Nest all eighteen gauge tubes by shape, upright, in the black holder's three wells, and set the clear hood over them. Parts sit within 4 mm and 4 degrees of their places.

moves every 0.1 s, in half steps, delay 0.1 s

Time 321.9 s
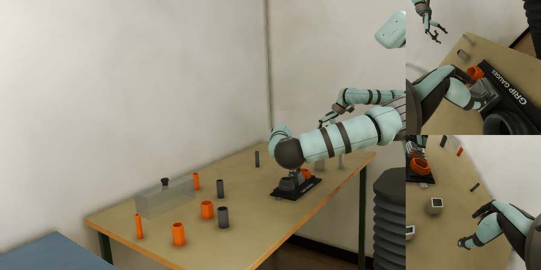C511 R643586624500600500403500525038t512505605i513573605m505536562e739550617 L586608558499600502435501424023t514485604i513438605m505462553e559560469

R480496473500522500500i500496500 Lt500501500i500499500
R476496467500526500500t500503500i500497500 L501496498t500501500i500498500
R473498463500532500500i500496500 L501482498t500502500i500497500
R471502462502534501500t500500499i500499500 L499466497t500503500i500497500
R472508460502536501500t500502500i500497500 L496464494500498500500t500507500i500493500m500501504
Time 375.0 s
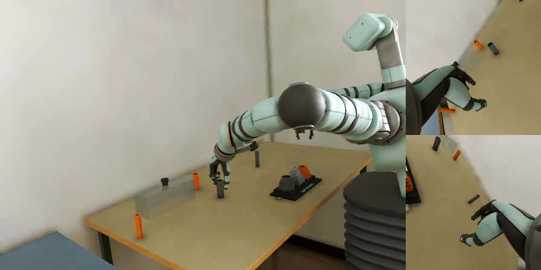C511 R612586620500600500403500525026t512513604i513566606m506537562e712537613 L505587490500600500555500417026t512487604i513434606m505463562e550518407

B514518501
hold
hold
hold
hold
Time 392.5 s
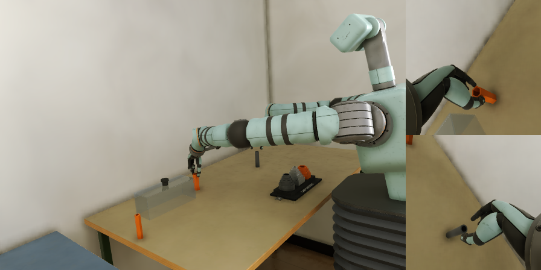C511 R560598635500600500411500547022t512515604i513564605m505536562e655553613 L485605575500600500555500416017t513481604i513440605m505463562e528548489

Lt500498500i500501500
Lt500494500i500504500
L502498496
Lt500495500i500504500
L504496497t500496500i500503500
Lt500496500i500503500
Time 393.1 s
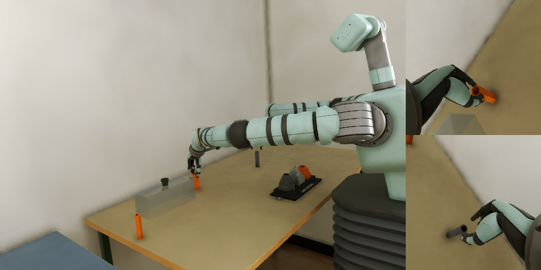C511 R560598635500600500411500547022t512515604i513564605m505536562e655553613 L485606575500600500554500416012t513478605i513442605m505463563e528548489

Lt500498500i500501500
Lt501495499i501505499m500500498
Lt501492498i501509498m500500497
L502486496
L504472495t501490497i501510497m500500497
L513458495i501509498m500500497e495474496
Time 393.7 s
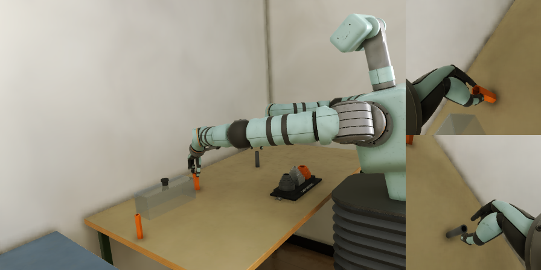C511 R560598635500600500411500547022t512515604i513564605m505536562e655553613 L485605575500600500555500416010t513476605i513444605m505463560e528547489

L524450496500504500500e492466489
L548440496501510498500m500500497
L572436497499514497500
L588440495500516496500
L597450495498518495500t500492498i501510498m500500498
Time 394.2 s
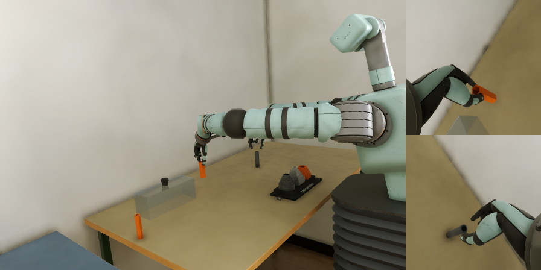C511 R560598635500600500411500547022t512515604i513564605m505536562e655553613 L495591575501600500549500413009t513475604i513443605m505463556e524537483

L601460497498520495500
R501496498 L603468498499522493500
L603474498499522493500i501510497m500499498
L605480497499522493500
L607484498497522492500
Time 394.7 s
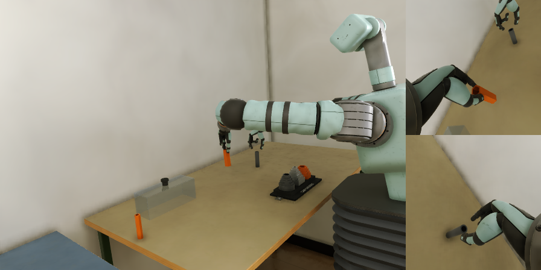C511 R560598635500600500411500547022t512515604i513564605m505536562e654553613 L522581574505600499532498405010t513476604i513444605m506463554e523530478

L607486498497524492500e509486518
L607490498498524495500e511490523
L607494498498524495500
L607498498496524494500
L605496497496522494500
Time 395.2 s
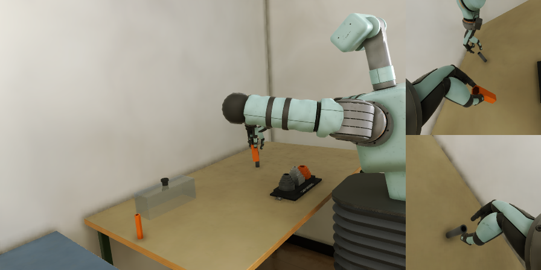C511 R560598635500600500412500547022t512515604i513564605m505536562e654553613 L552579574509600496510495401010t513476604i512444605m506462553e526527483

L605496497498522495500
L605496497498522495500
L604496496498520495500
L601498497498518495500
L581502496497516496500
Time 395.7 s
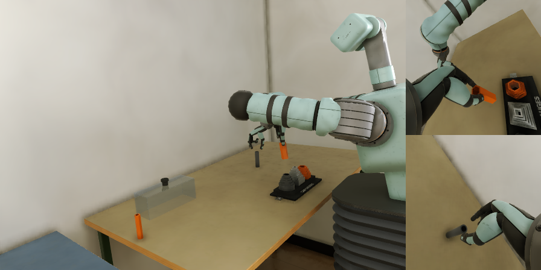C511 R560598635500600500411500547022t512515604i513564605m505536562e654553613 L581579574512599491489492401010t513476604i512444605m506462553e531526494

L557506496497512496500
L535510497
L517512497501502498500
L508512497
L504510497
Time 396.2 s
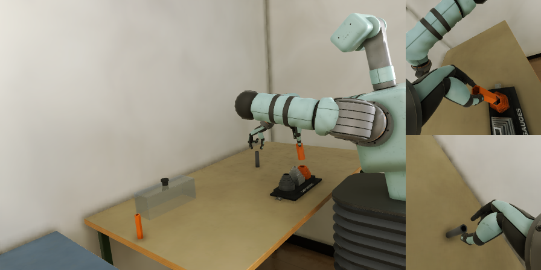C511 R560598635500600500412500547022t512515604i513564605m505536562e654553613 L595582574513598488480491402010t513476604i512444605m506462553e536528501

L501510498
L499510497
hold
hold
hold
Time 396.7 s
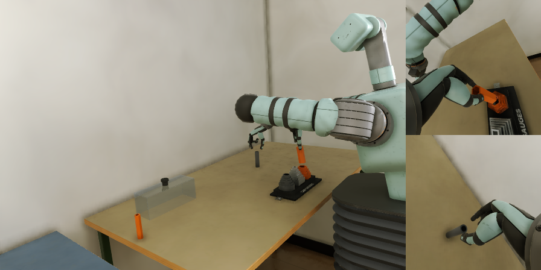C511 R560598635500600500411500547022t512515604i513564605m505536562e654553613 L596585574513598488480491402010t513476604i512444605m506462553e536530501

hold
hold
L499498497
hold
L499498497
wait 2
R502512496t500503500i500497500 L499504493503504499500
R502524496 L501510489504506495500
R502522496t501507499i501493499m500501499 L500510491
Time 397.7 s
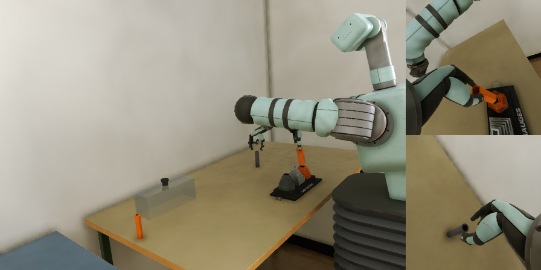C511 R560600635500600500411500547021t513516604i513563605m505536562e654553613 L595586573514598489478492403010t513476604i512444605m506462553e536531500

R502512496t501500500i500499500m500501501 L500504496
R501502498t500504500i500496500m500501500 L501502498t499491498
Rt499499501i499501501m500500501 L501502498
Rt500503500i500497500 L498502499
Rt500499500i500501500 L496502500
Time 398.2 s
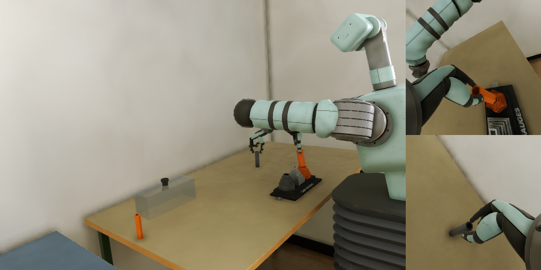C511 R560603635500600500411500546016t513520605i513559606m505537562e654555613 L595588573515598490477493403010t511476605i512444605m506462553e535534500

L498502499502500501500
L502502496504500502500t502490497
L506500492507500508500
L510498487512500512500
L514498484515500516500
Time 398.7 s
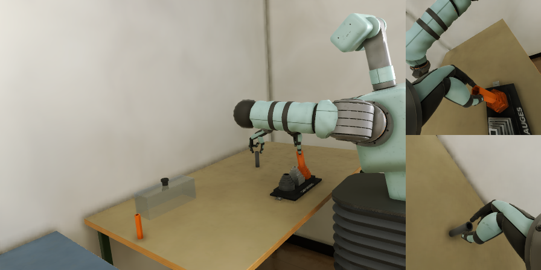C511 R560603635500600500411500547017t513519604i513560605m505537562e654555613 L596590573511599494478496403010t512476604i512444605m506462553e535534500

L513498486515500516500
L509498491509500509500
L503498495503500504500
hold
hold
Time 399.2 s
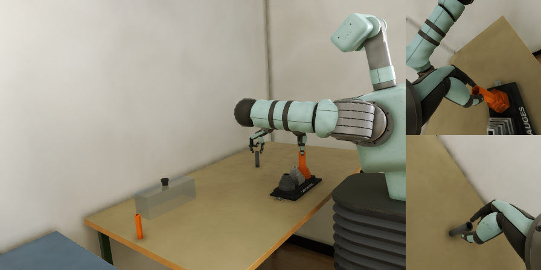C511 R560603635500600500411500547017t513519604i513560605m505537562e654555613 L597590571502600502478502403010t512476604i512444605m506462553e535533500

R502498496t500503500i500497500 L502510496
Rt500505500i500495500 L502524496
L501534498
Rt500504500i500495500 L501538498t501491498i502508498e501528503
Rt500504500i500495500 L502536496e501526503
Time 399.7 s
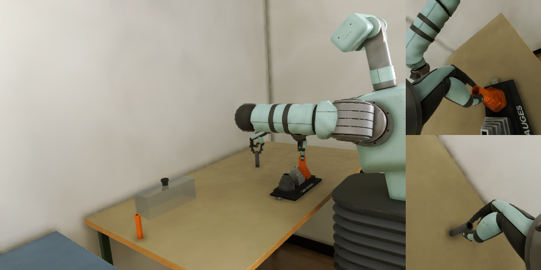C511 R560603635500600500411500547010t513523604i513556605m505537562e654556613 L598596571502600502478502403010t512476604i512444605m506462553e535537501

R499496497i500495500 L502532496t501492498
Rt500501499i500497499 L501522498
Rt500505498i500494498m500500498 L501512498
Rt500508497i501492497m500500497 L502504496
Ri501493498
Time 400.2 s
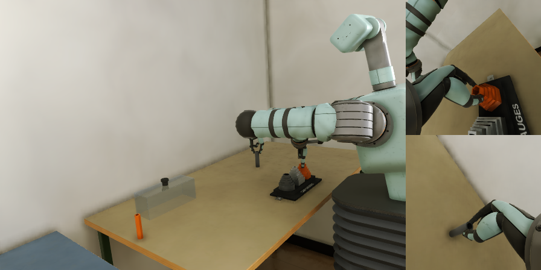C511 R560603635500600500411500547008t513524604i513552605m505537561e654556613 L598603571502600502478502403010t512476604i514444605m506462553e536543501

Rt501508498i501493498m500500497
hold
Rm500500497 L499498497500498500500
L501498498502494501500
L501498498502490501500
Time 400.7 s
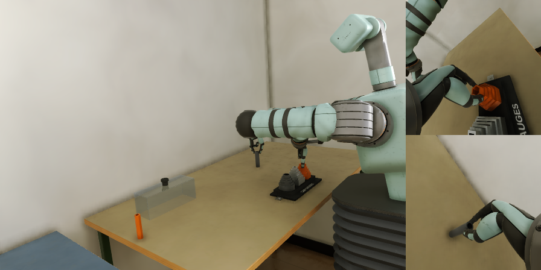C511 R560603635500600500411500547007t513525604i513552605m505537557e654556613 L598603571502600502479502402010t512476604i514444605m506462553e536543501

Rm500500498 L502498496501492498500
Lt503492498i500507498
hold
Rm500500498
Lt502494499i501506499
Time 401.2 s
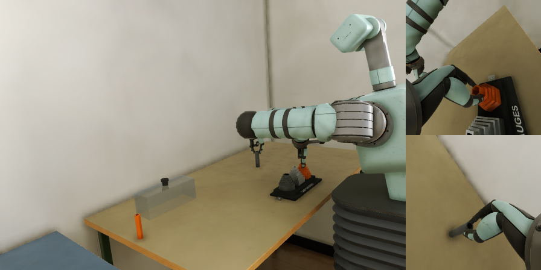C511 R560603635500600500411500547007t513525604i513552605m505537555e654556613 L598603571502600503483503401010t512476604i513444605m506462553e536544501

L499500497t500498500i501502500
R502492496m500501499 Lt499501500i501500500
R502478496 Lt499502500i500499500
R501462494 L501498498t500503500i500499500
R503446479 L501482498t500503500i500498500
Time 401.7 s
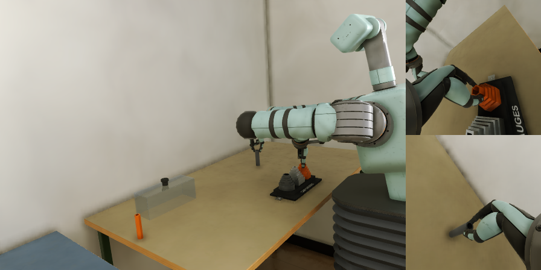C511 R560600635500600500412500547008t513525604i513552605m505538553e655555613 L598603571502600502483503401012t512477604i513442605m506462553e536544501

R505436462498500499500 L499466497t500505500i500497500
R508432442496502498500 L493460492500498500500m500500501
R510436423495502497500 L485464489500496500500m500501504
R511444412493502497500 L468468478500494500500t501502500m500500505
R511456406494502495500 L447474468499490502500m500500505
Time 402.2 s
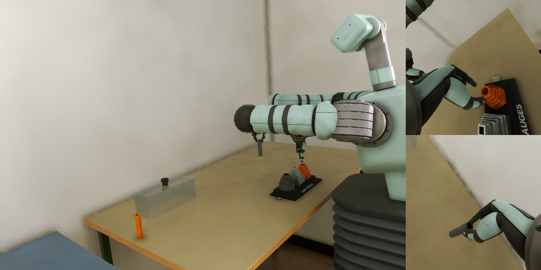C511 R562584620501600497412502548008t513525604i513552605m505538553e657547615 L595595570502600503485503401018t512482604i513439605m506463555e535538500

R512464404494502495500 L427486457499484502500m500500505
R511468401493502497500 L413494450500482500500m500501504
R513474398491502496500 L408496447500480500500m500501504
R513480398491502496500 L408498447497478501500
R513482398491502496500 L408498446497478501500e474486415
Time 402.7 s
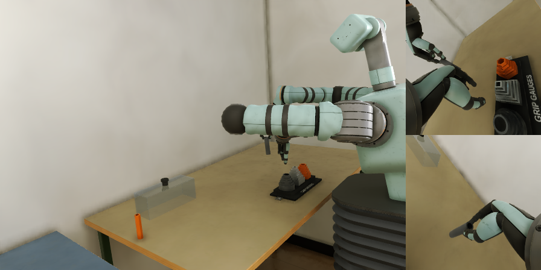C511 R566576594504600491413508549008t513525604i513552605m505538553e654540615 L573593558501600503502503400019t513483604i513439605m506464562e524535481

R515486399492502494500 L410498447500478500500e479486413
R516492397494502495500 L408498446499478502500
R513496398493502497500 L408500447497478501500
R512496400491502496500 L409498448497478501500
R514498405493502497500 L409498448497476501500
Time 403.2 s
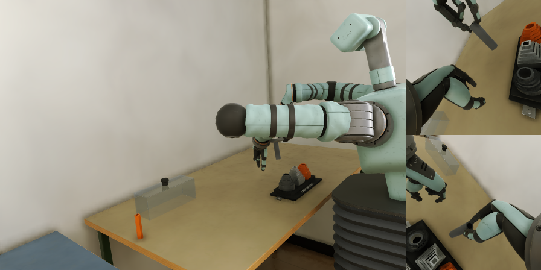C511 R569574565506599485415513551008t513525604i513552605m505538553e644533611 L547593543501600502523502403019t513483604i513439605m506464563e519531457

R514502425495500497500 L410496447500476500500
R510506447496500498500 L410496447499476502500
R506510469 L409496448499476502500
R505512485498500499500 L409498448499476502500
R503512493 L411498449497476501500
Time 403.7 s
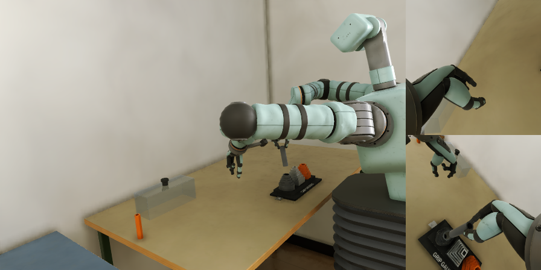C511 R572577550508598482416517551008t513525604i513552605m505538553e633530606 L521593528500600502544502410019t513483604i513439605m506464563e521528437

R503510499 L412498447498476499500e512486466
R504510502 L412496447500476500500
R504510500 L412494447499478502500
R503504499 L412496447499478502500
L413498446499476502500
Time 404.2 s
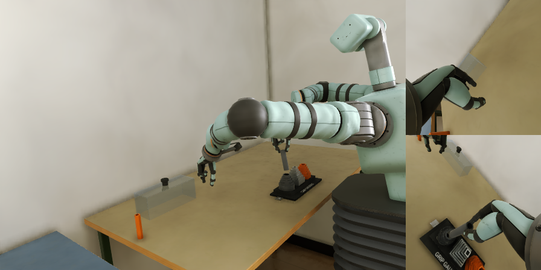C511 R572580549509598481416517551008t513525604i513552605m505538553e633533606 L495593513500600501563501422019t513483604i513439605m506464563e525526426

L410496447499476502500
L412496447499478502500
L413496446499478502500
L413494446497478501500
L412496447497478501500
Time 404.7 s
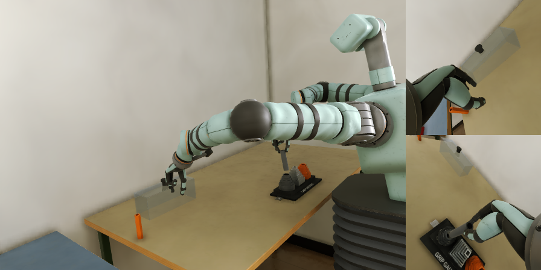C511 R572580549508598481416517551008t513525604i513552605m505538553e633533606 L470593497500600501579500438019t513483604i513439605m506464563e526526422

L412496447499478502500e490510522
L412496447499478502500e485514531
L416496449499480502500e486518533
L439504460499486502500
L463508476499492502500
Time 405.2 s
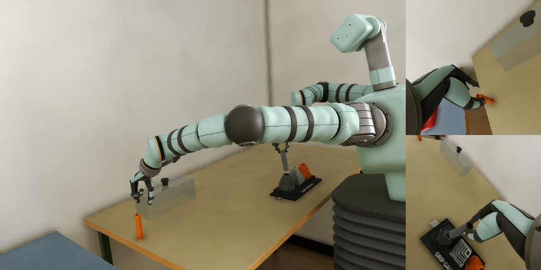C511 R572580549508598481416517551008t513525604i513552605m505538553e633533606 L445594482501600501589499455019t513483604i513439605m506464563e523530428

L483510490499496502500
L495510496
L500510500499498502500
L502508501
hold
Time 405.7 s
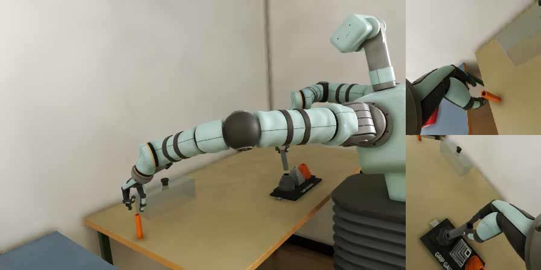C511 R572580549508598481416517551008t513525604i513552605m505538553e633533606 L441597480501600500591500458019t513483604i513439605m506464563e522533431

hold
hold
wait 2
R504498502 L505496503
L507496503
R504498502
